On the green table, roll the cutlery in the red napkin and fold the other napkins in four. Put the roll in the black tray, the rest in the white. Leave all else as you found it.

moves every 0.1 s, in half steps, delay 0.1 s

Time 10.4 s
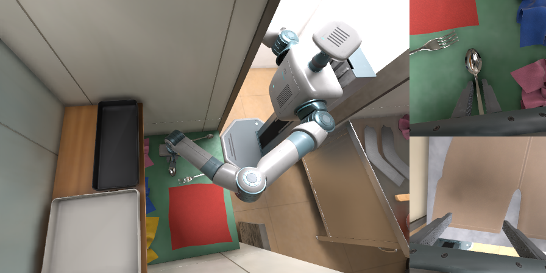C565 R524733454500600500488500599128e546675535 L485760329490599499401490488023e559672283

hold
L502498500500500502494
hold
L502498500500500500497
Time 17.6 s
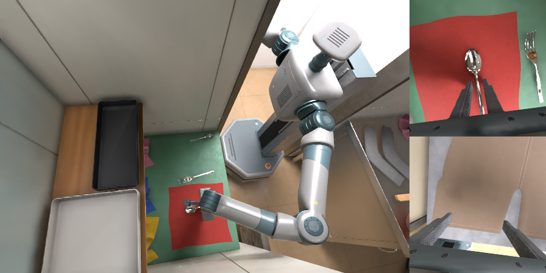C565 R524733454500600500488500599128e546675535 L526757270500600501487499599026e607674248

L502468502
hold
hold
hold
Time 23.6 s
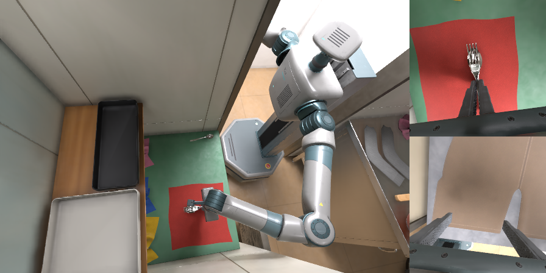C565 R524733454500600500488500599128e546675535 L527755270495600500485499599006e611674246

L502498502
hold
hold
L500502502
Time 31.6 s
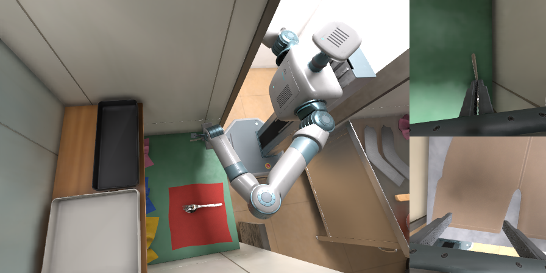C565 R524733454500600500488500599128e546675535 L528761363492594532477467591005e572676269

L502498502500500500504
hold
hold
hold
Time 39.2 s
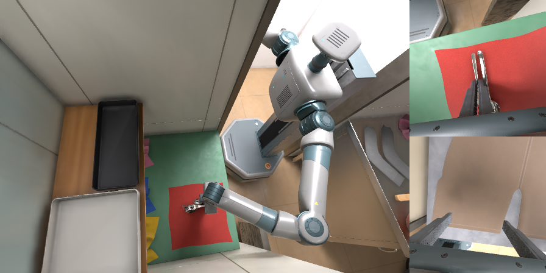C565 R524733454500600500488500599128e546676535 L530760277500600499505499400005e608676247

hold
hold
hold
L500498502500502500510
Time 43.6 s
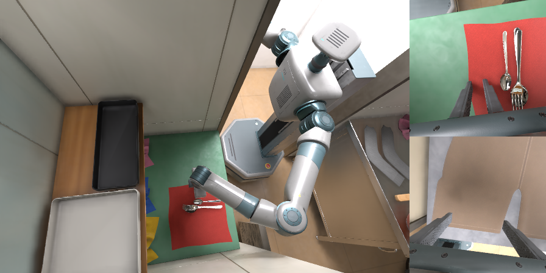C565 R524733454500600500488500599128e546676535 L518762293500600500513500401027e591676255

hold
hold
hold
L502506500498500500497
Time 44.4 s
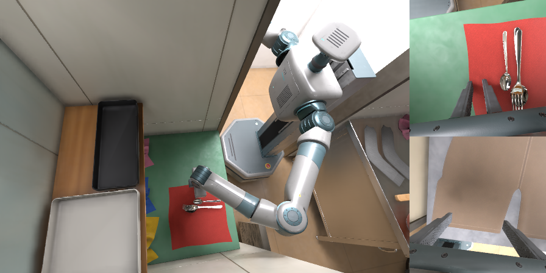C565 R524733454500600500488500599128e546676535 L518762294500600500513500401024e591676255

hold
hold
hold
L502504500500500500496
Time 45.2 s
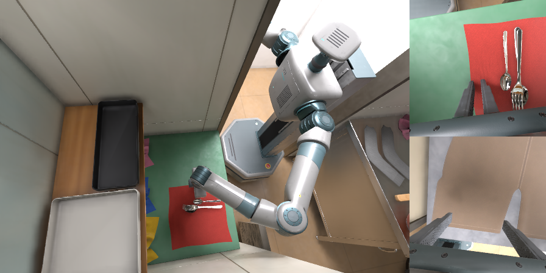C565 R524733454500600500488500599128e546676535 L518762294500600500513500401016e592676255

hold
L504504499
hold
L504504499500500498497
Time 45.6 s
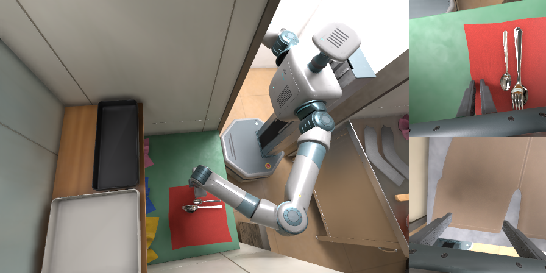C565 R524733454500600500488500599128e546676535 L518762294499600500513500401012e592676255

hold
hold
hold
L502506500500500500497
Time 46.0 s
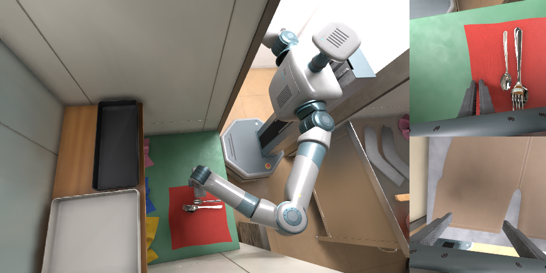C565 R524733454500600500488500599128e546676535 L518762294500600500513500401008e591676255

hold
L502504500500500500506
hold
L502504498500500500497
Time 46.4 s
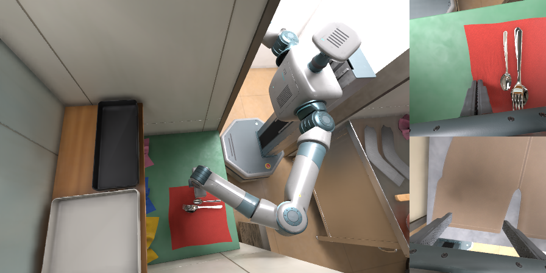C565 R524733454500600500488500599128e546676535 L518762294500600500513500401003e591676255

hold
hold
L504506499
hold
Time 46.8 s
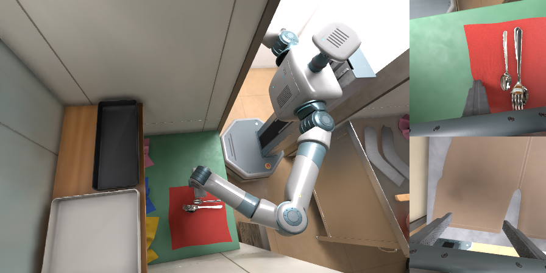C565 R524733454500600500488500599128e546676535 L518762294500600500513500401000e592676255

L504504499
hold
hold
L504492497
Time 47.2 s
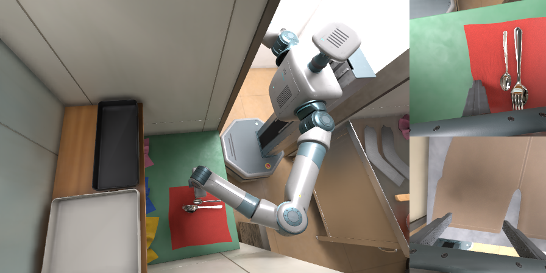C565 R524733454500600500488500599128e546676535 L518762294500600500513500401000e592676254

L503480495
L503468493
L503464493
hold
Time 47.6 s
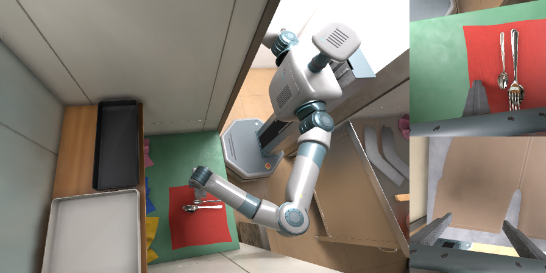C565 R524733454500600500487500599128e546676535 L518759293500600500513500401000e592675254

L502488500
hold
hold
hold
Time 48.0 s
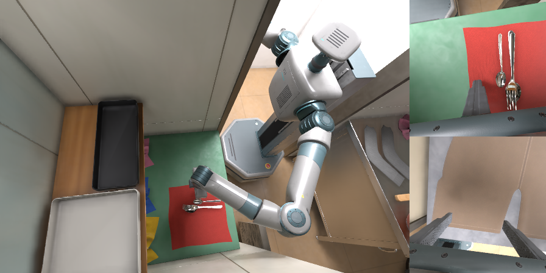C565 R524733454500600500488500599128e546676535 L518757292500600500513500401000e593674254

L502504498500500500523
L503510495500500500540
L503514493500500500540
L503516495500500500513
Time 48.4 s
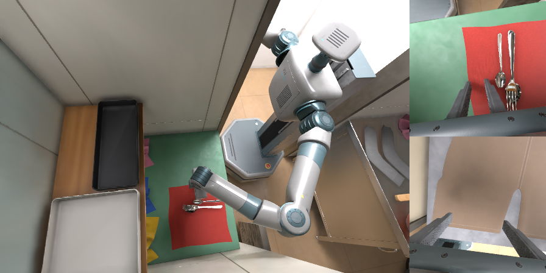C565 R524733454500600500488500599128e546676535 L518758292500600500513500401042e593675254

L504514497
L502512500
L502512500
L502512502
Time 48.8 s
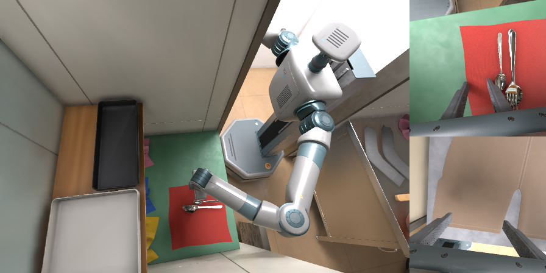C565 R524733454500600500488500599128e546676535 L518761291500600500513500401046e593676254

L502508502
hold
hold
hold
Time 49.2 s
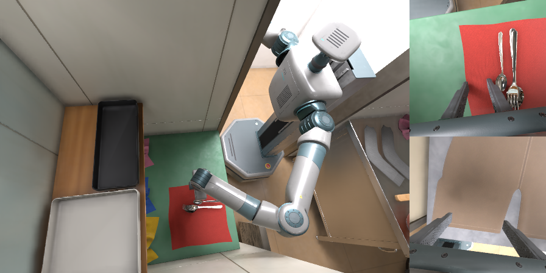C565 R524733454500600500488500599128e546676535 L518762291500600500513500401046e593677254

hold
L502502500
hold
L502504500
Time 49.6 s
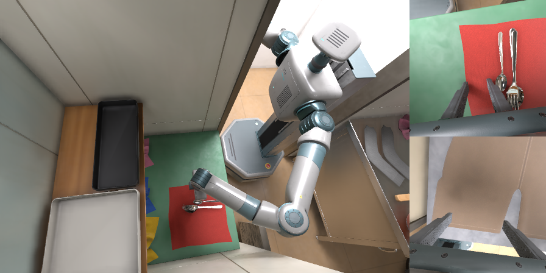C565 R524733454500600500488500599128e546676535 L518762291500600500513500401046e593677254

L500504500498500500494
hold
L502504502
hold
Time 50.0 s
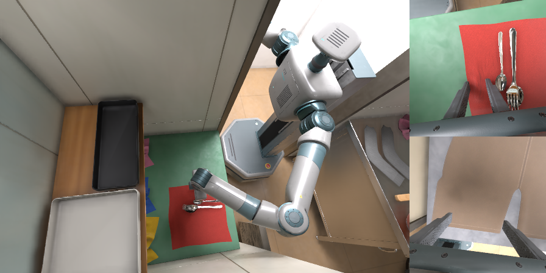C565 R524733454500600500488500599128e546676535 L518762291500600500513500401040e593677254

L502504500500500500496
hold
hold
hold
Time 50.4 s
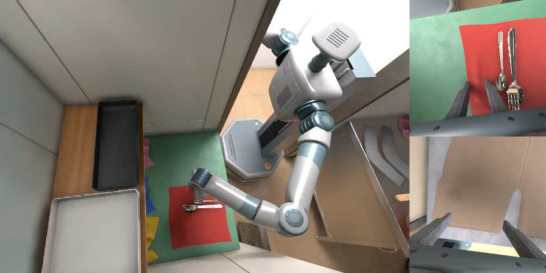C565 R524733454500600500488500599128e546676535 L518762291500600500513500401036e593677254

L502504500500500500495
hold
L502504500498500500495
hold
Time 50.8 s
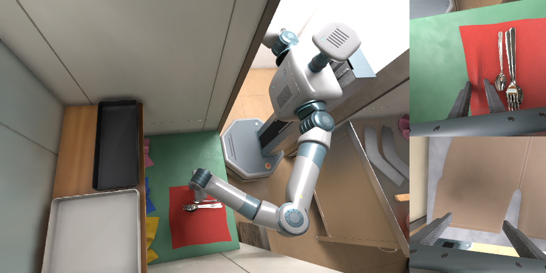C565 R524733454500600500488500599128e546676535 L518762291500600500513500401027e593677254

L502504500500500498495
hold
hold
hold
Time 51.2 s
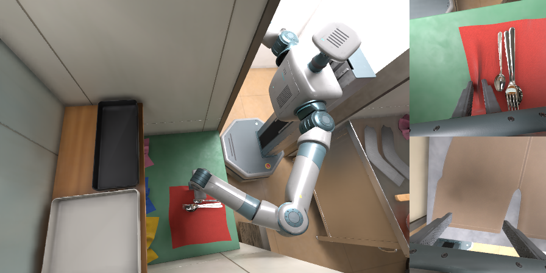C565 R524733454500600500488500599128e546676535 L518762291500600500512500401022e593677254

L504504499498500500495
hold
hold
hold
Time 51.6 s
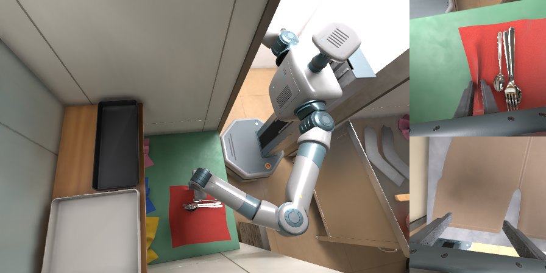C565 R524733454500600500488500599128e546676535 L518762291500600500512500401017e593677254

L504506499500500500496
hold
L504504499
hold
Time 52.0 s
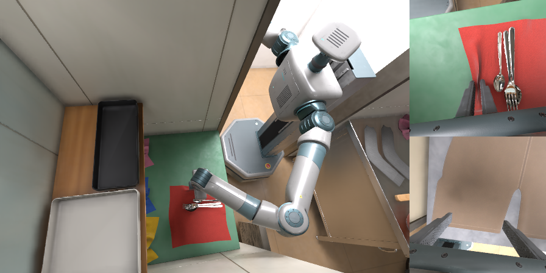C565 R524733454500600500488500599128e546676535 L518762291500600500512500401013e593677254

L504504499500500498496
hold
hold
L502506500
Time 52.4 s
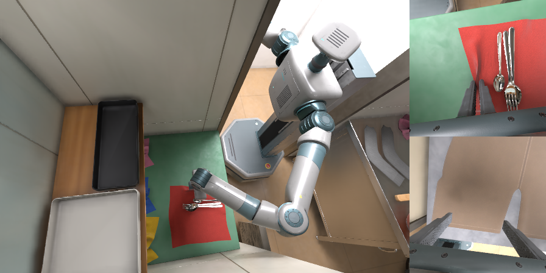C565 R524733454500600500488500599128e546676535 L518762291500600500512500401009e593677254

L502506500500498500497
L504504499
L504504499500500500504
hold
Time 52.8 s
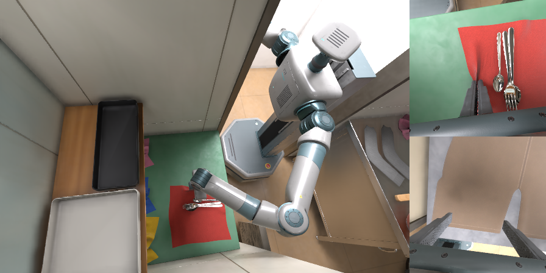C565 R524733454500600500487500599128e546676535 L518762291500600500513500401003e593677254

L502504500500500500497
hold
hold
hold
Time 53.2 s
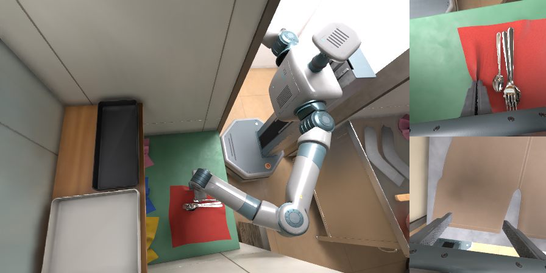C565 R524733454500600500488500599128e546676535 L518762291500600500513500401002e593677254

hold
L502504502498500500504
hold
hold
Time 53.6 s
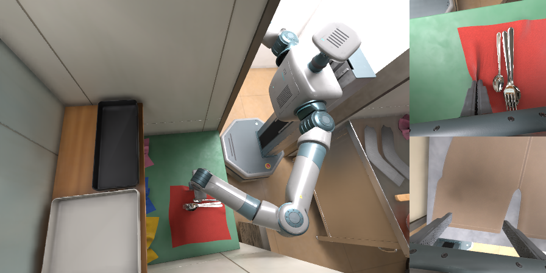C565 R524733454500600500488500599128e546676535 L518762291500600500513500401002e593677254

hold
hold
hold
L504492497
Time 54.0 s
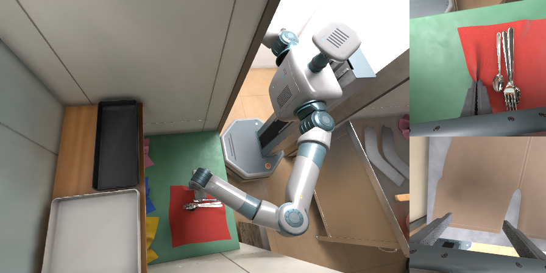C565 R524733454500600500488500599128e546676535 L518762291500600499513499401002e593677254

L505480493502500498500
L504468489
L503462487
L505460483
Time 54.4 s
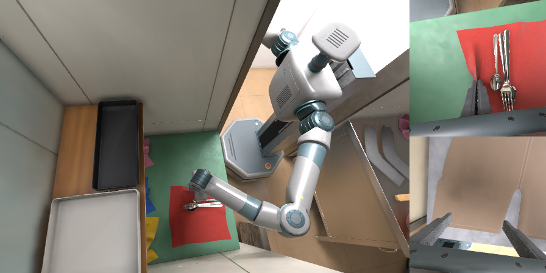C565 R524733454500600500488500599128e546676535 L519759289501600500513500401002e594676253

L505462476
L506464470
L505468466
L507472464504500501500
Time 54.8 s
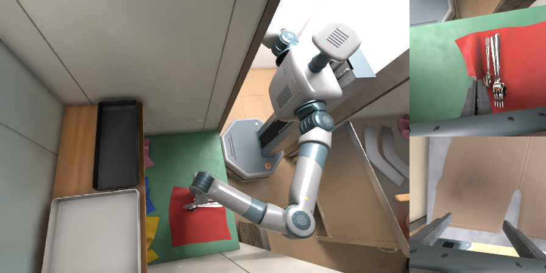C565 R524733454500600500488500599128e546676535 L519753285501600500513500401002e596674252

L507478466511500502500
L507484464513500501500
L506490462513500501500
L506496462515500503500
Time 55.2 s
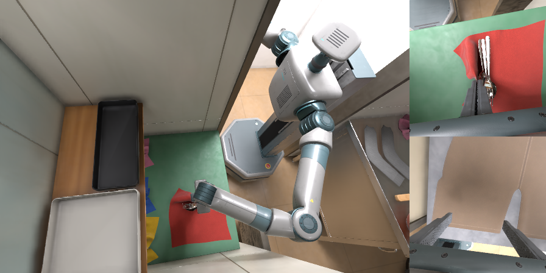C565 R524733454500600500488500599128e546676535 L520749278500600506513506401002e601674250

L506500462517500503500
L506504462519500504500e519508492
L507506466517500503500
L505504476513500501500
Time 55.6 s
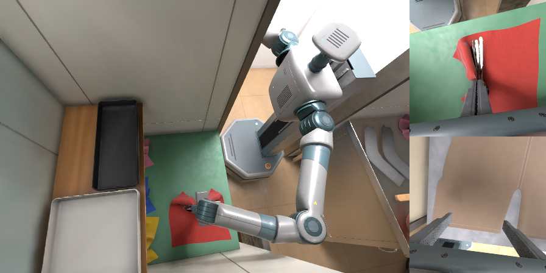C565 R524733454500600500488500599128e546676535 L521750271498599517513517402002e606676248

hold
hold
hold
hold
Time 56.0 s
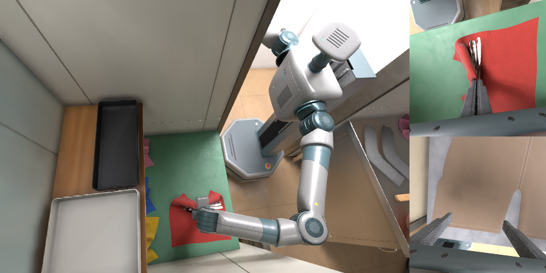C565 R524733454500600500488500599128e546676535 L521750269498598521513521403002e607677247

hold
hold
L504506491496498501500
L504516481494496499500
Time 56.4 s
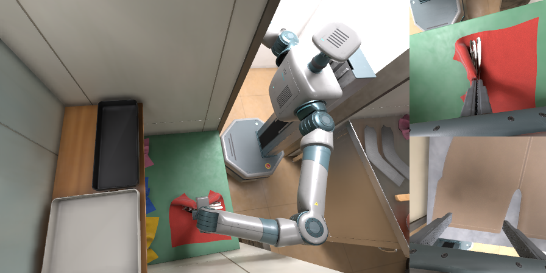C565 R524733454500600500488500599128e546676535 L521750269498598521513521403002e607677247

L507522474491496498500
L505524474491494498500
L504524481492496500500
L505524485492496500500
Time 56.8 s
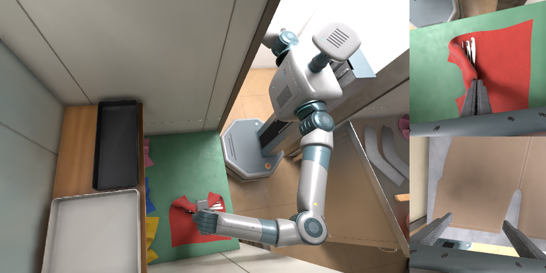C565 R524733454500600500488500599128e546676535 L522754264499599516516516403002e607677247

L503524487492498500500
L504524489491498498500
L503516493
hold
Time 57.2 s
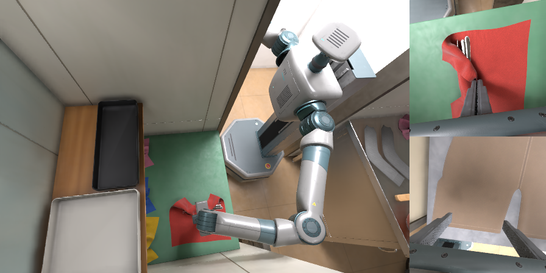C565 R524733454500600500488500599128e546676535 L522759261499599511517511402002e607679247

hold
hold
hold
hold
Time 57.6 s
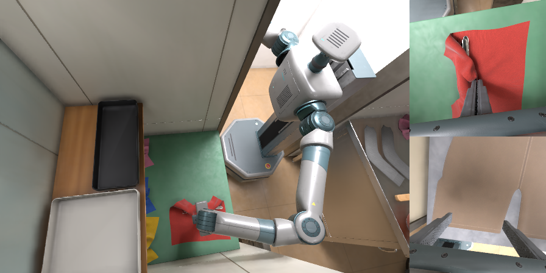C565 R524733454500600500488500599128e546676535 L522760261499599511517511402002e607679247

hold
L500500502500500500510
hold
hold
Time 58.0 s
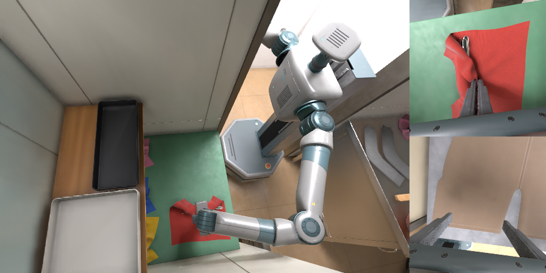C565 R524733454500600500488500599128e546676535 L522760261499599511517511402012e607679247

hold
L502496502500500500512
hold
L502494502
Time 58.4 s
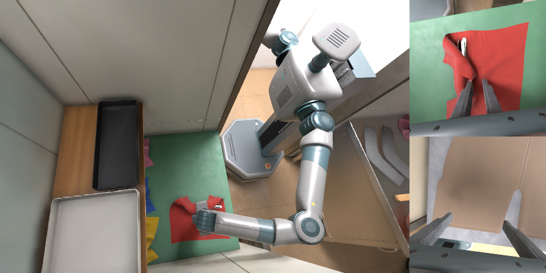C565 R524733454500600500488500599128e546676535 L522760261500599511517511402024e607679248

L502484498
L503468495500498500516
L502444498
L502428502e502470502
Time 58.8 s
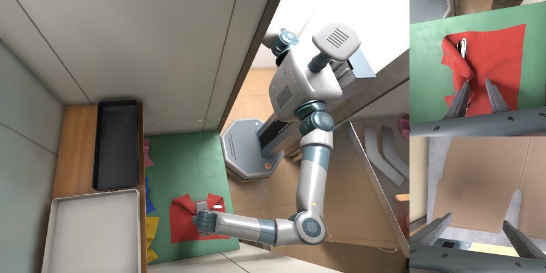C565 R524733454500600500488500599128e546676535 L522757261500599511518511402040e607678247

L501442504e498474502
L503468504e498486502
hold
hold
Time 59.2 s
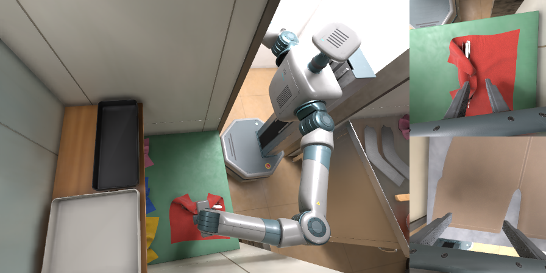C565 R524733454500600500488500599128e546676535 L522748261499599511518511402040e608674247

hold
L509496533496498501500
L518496566494494499503
L524494587492492500500
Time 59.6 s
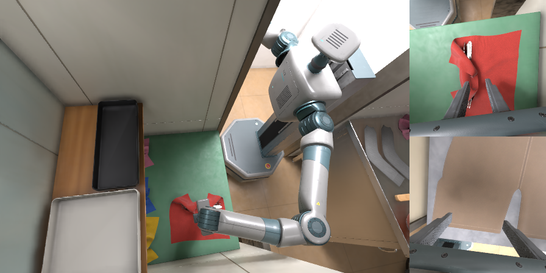C565 R524733453500600500488500599128e546676535 L523748264499599510519510402040e608675247

L527494590491490498500
L527494590491490498500
L525494591493490497503
L525494591493490497500e475486509
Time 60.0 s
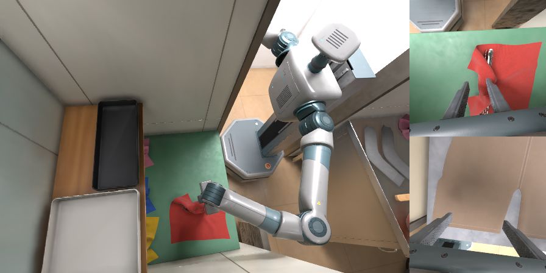C565 R524733454500600500488500599128e546676535 L528747280500600504525504403046e608674247

L524494587494492499500
L519496559496494499500
L510498529
L504498507
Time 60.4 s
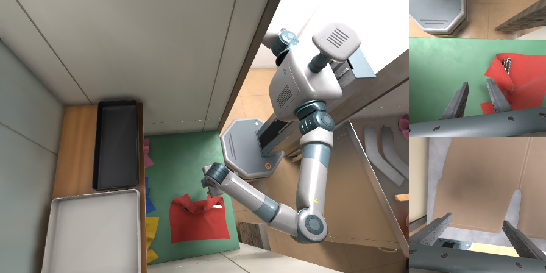C565 R524733454500600500488500599128e546676535 L531747293500600500530500405046e604672249

hold
hold
L504500497500484500500
L505504495500468500500
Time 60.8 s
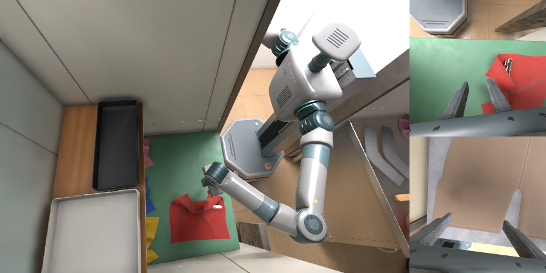C565 R524733454500600500488500599128e546676535 L531747293501600500530500405046e603672249

L508508490500458500500
L508508490500456500500
L508508490500456500500
L508506490500454500500
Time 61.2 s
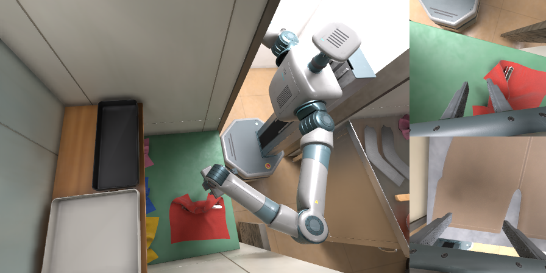C565 R524733454500600500488500599128e546676535 L532748292501600501553500415046e605673249

L508508490500454500500
L508506490498454500500e504496499
L506506491498456500500
L506506491498456500500
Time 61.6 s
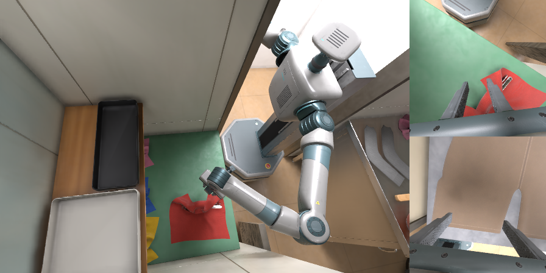C565 R524733454500600500488500599128e546676535 L533750290500600501575500434046e607674248

L508508490500456500500
L508508490500456500500
L509508492500454500500
L509508492500454500500
